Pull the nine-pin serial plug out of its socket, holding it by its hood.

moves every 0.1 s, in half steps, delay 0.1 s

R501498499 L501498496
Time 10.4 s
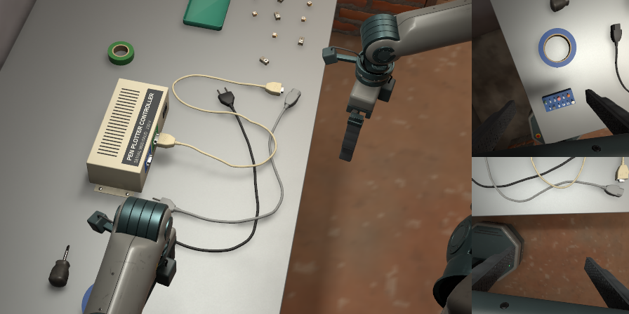C554 R577816495500600500536500593128e657718486 L480813395500600500536500593128e470752311

R497498497
R490498499500500500495
R475500500500498500500 L501498499
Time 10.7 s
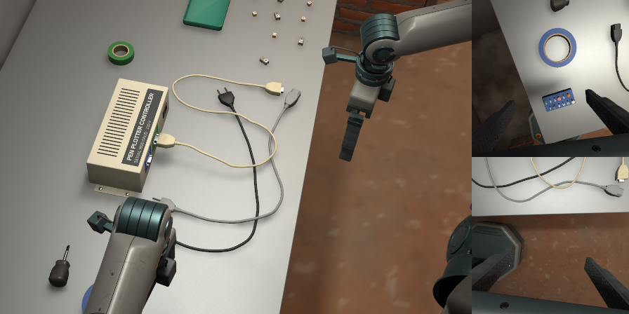C554 R577816495500600500536500593124e656719487 L480813395500600500536500593128e470752311

R456502504500498500495
R436504507500496500500
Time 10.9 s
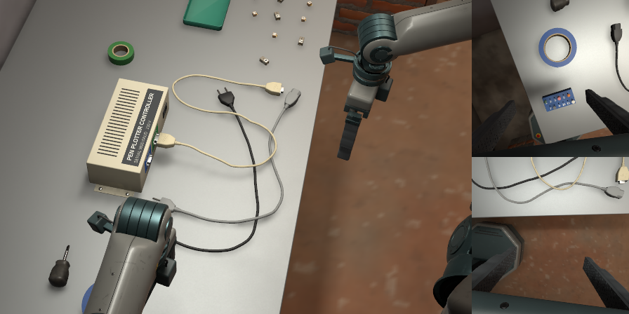C554 R575816495500600500536500593118e653720489 L480813395500600500536500593128e470752311

R415506511501496501493
R400508513501494501500
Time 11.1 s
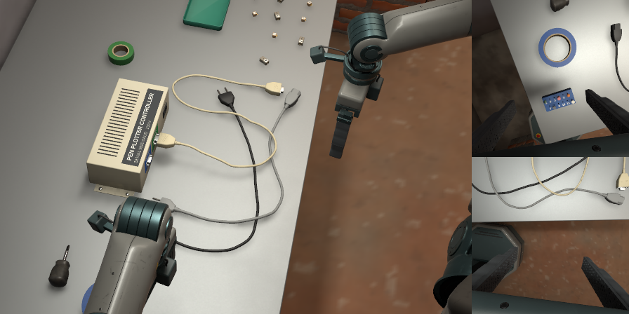C554 R569817496501600500535500594111e647721492 L480813395500600500536500593128e470752311

R391508513501494501500
R384510514500494503493
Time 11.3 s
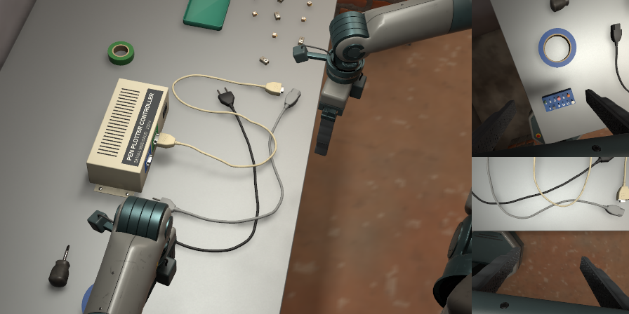C554 R560818498501600500533500594111e637721495 L480813396500600500536500593128e470752311

R378510514500494503500
R374512515500494503493
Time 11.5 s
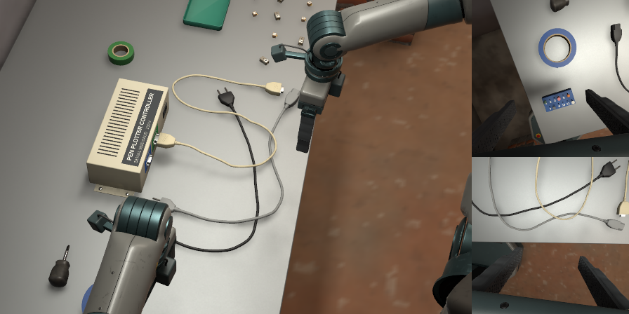C554 R550819499501600500531500595104e626720496 L480813395500600500536500593128e470752311

R371514515500492503500
R370514514500492503493
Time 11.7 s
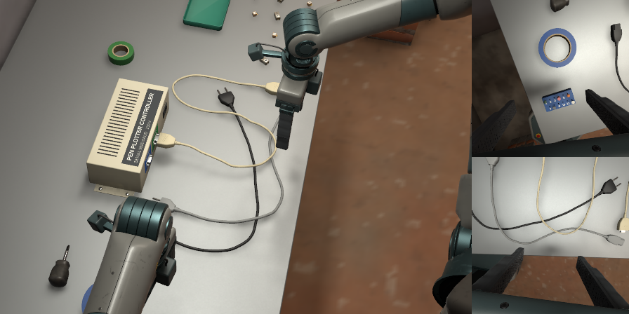C554 R539820501501600500530500595097e614720496 L480813395500600500536500593128e470752311

R371514515500492503500
R371514515501494504493
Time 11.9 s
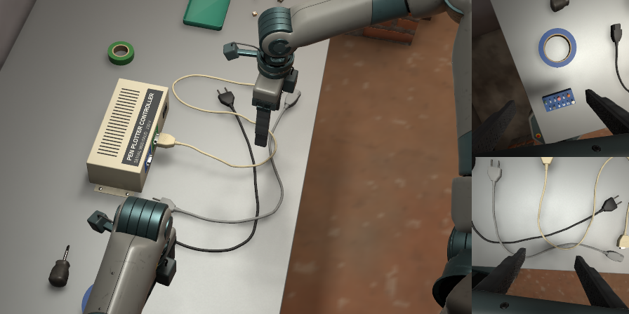C554 R528821502501600499527500596090e602720495 L480813395500600500536500593128e470752311

R371516515501494504500
R374518515503494503494
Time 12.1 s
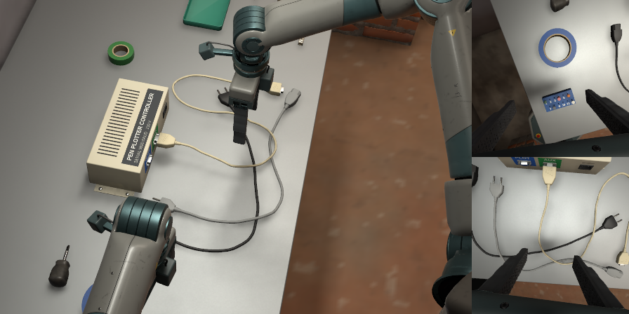C554 R517823504501600499526500597083e591722494 L480813395500600500536500593128e470751311

R383520515501492501500
R394520513501494501496
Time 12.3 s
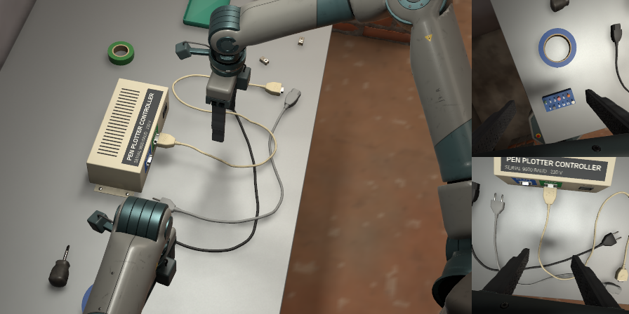C554 R506825505501600500524500597077e581725492 L480813395500600500536500593128e470751311

R408520510501494504500
R424520508501496504500
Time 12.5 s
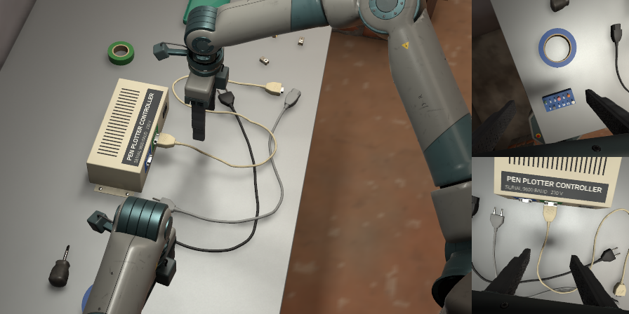C554 R496827506501600499522500598073e572729490 L480813395500600500536500593128e470751311

R442520507503496503500
R459520504501498501497
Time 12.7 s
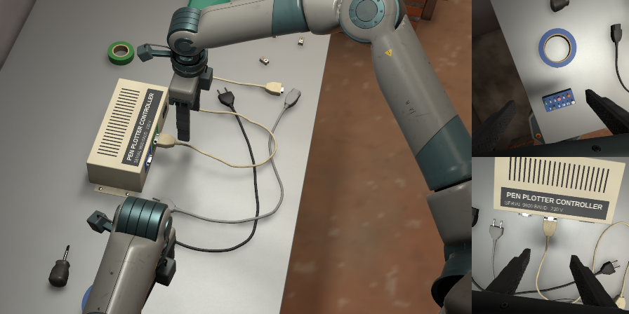C554 R490829507500600499521501598073e567732489 L480813395500600500536500593128e470751311

R476516501501498501500
R489510500
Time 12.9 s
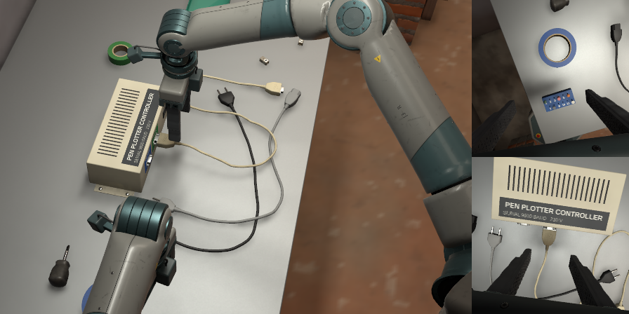C554 R486831508500600500520500598070e564734488 L480813395500600500536500593128e470751311

hold
hold
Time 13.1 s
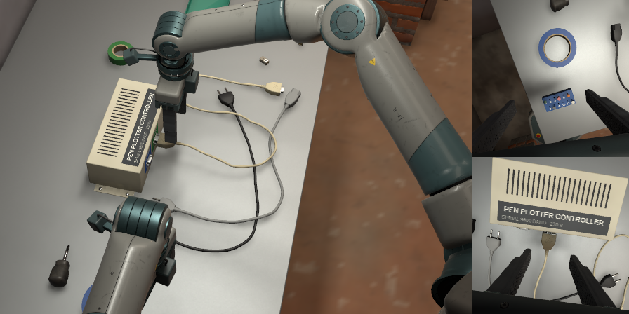C554 R486832508500600500520500598070e564734488 L480813395500600500536500593128e470751311

hold
hold
hold
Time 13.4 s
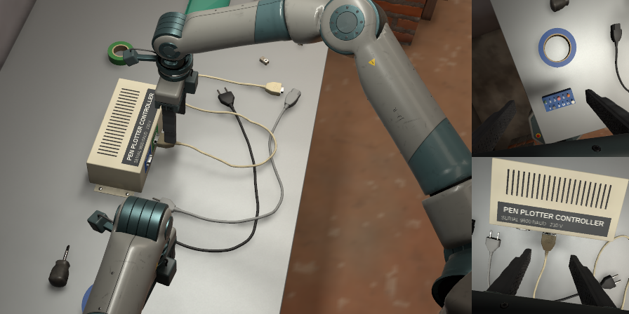C554 R485832508500600500520500598070e564734488 L480813395500600500536500593128e470751311

R501494496
R503494494
hold
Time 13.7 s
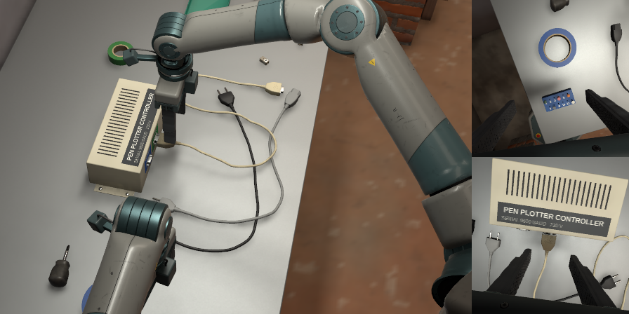C554 R485832508500600500520500598070e564734488 L480813395500600500536500593128e470751311

hold
hold
R489514497500500500492
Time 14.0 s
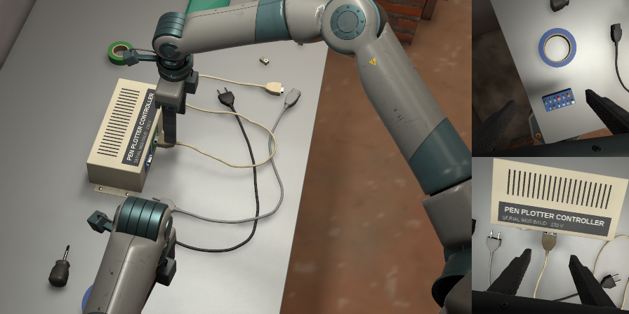C554 R486832508500600500520500598070e564734488 L480813395500600500536500593128e470751311

R476534496500500500483
R469554494
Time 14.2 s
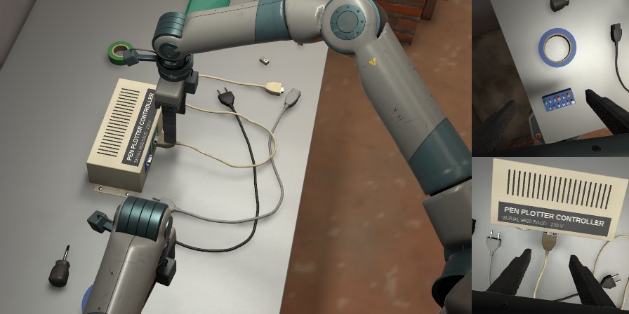C554 R485833508500600500520500598053e562736487 L480813395500600500536500593128e470751311

R473560496500500500497e453544484
R484546496e465532487
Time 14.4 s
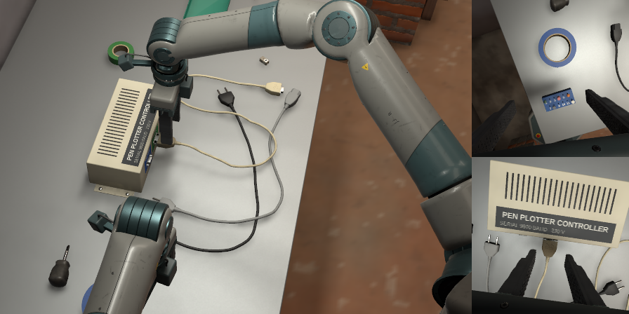C554 R482838507500600500520500598050e558740486 L480813395500600500536500593128e470751311

R493524496501500501500e479516490
hold
